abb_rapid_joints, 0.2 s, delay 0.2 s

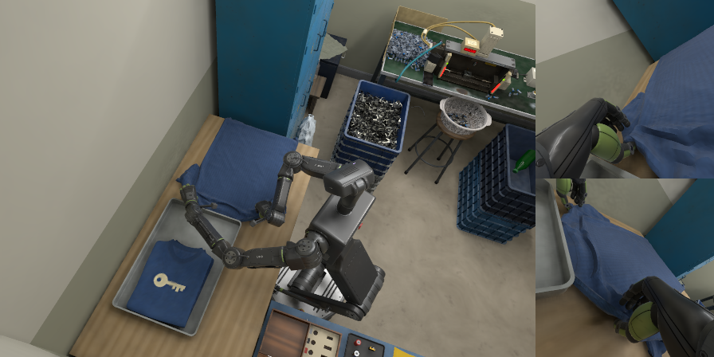R joints 81 -9 -103 102 -126 116 -38, 363 74 838, 7 -5 -100, 84 -54 9, 26, tips 15 26 124, 21 67 125, 4 67 125, -12 68 121, -28 70 109. L joints 60 33 -58 54 102 -32 -47, 708 197 841, 35 -27 -90, -71 55 -45, 26, tips 15 -26 125, 21 -67 126, 4 -67 125, -13 -68 122, -28 -70 109. Torso joints 368. Base. Camera -26 813 2490, 25 -48 -84, -81 -58 9
T_ROB_R: MoveAbsJ [81.0,-9.5,-102.6,101.7,-126.0,115.8,-38.2], vmax, fine, tool0;
T_ROB_R: g_MoveTo 26.1;
T_ROB_R: Set_thumb [15.1,26.1,124.4];
T_ROB_R: Set_index [21.0,67.2,125.5];
T_ROB_R: Set_middle [3.9,67.3,125.3];
T_ROB_R: Set_ring [-12.5,68.0,121.4];
T_ROB_R: Set_little [-27.6,69.8,109.4];
T_ROB_L: MoveAbsJ [60.3,32.5,-57.9,53.7,102.4,-31.7,-47.4], vmax, fine, tool0;
T_ROB_L: g_MoveTo 26.2;
T_ROB_L: Set_thumb [14.6,-26.0,124.8];
T_ROB_L: Set_index [20.7,-67.0,125.7];
T_ROB_L: Set_middle [3.7,-67.2,125.0];
T_ROB_L: Set_ring [-12.6,-67.7,121.8];
T_ROB_L: Set_little [-27.6,-70.0,109.0];
Set_torso [367.6];
Set_base [0.0,0.0,0.0];

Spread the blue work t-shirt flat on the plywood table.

T_ROB_R: MoveAbsJ [89.0,-10.7,-100.5,103.4,-117.2,115.6,-36.4], vmax, fine, tool0;
T_ROB_R: g_MoveTo 30.0;
T_ROB_R: Set_thumb [15.1,24.1,124.3];
T_ROB_R: Set_index [21.0,69.2,125.5];
T_ROB_R: Set_middle [3.9,69.3,125.3];
T_ROB_R: Set_ring [-12.5,70.0,121.4];
T_ROB_R: Set_little [-27.6,71.8,109.4];
T_ROB_L: MoveAbsJ [63.6,38.0,-60.9,62.5,98.4,-32.5,-36.8], vmax, fine, tool0;
T_ROB_L: g_MoveTo 30.0;
T_ROB_L: Set_thumb [15.1,-24.0,124.2];
T_ROB_L: Set_index [20.7,-69.0,125.7];
T_ROB_L: Set_middle [3.7,-69.3,125.0];
T_ROB_L: Set_ring [-12.6,-69.7,121.8];
T_ROB_L: Set_little [-27.6,-72.0,109.0];
Set_base [0.0,-0.1,0.0];
